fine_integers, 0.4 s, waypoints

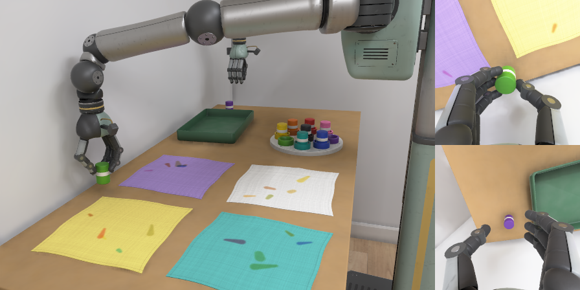R 638 -389 161, 0 -1 -100, 0 100 -1, 61, tips 0 -40 145, 23 39 147, 0 38 147, -23 38 147. L 668 483 71, 0 0 -100, 35 94 0, 30, tips 0 22 144, 23 -17 145, 0 -26 147, -23 -15 145. Base. Camera -30 1188 443, 42 -84 -33, -90 -44 -4
63823,-38885,16058,9,-31397,103,6095,0,-4029,14510,2303,3864,14664,0,3836,14680,-2303,3837,14659,66833,48329,7071,-5607,-30876,28,3018,0,2190,14386,2303,-1732,14544,0,-2599,14733,-2303,-1533,14471,0,0,0

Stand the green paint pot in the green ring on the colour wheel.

63837,-38896,16044,6,-31398,97,6126,0,-4074,14513,2303,3924,14667,0,3872,14683,-2303,3873,14662,65371,46327,11582,-5992,-30792,24,1520,0,1339,14100,2303,-1533,14498,0,-1123,14324,-2303,-1550,14475,11,13,-2
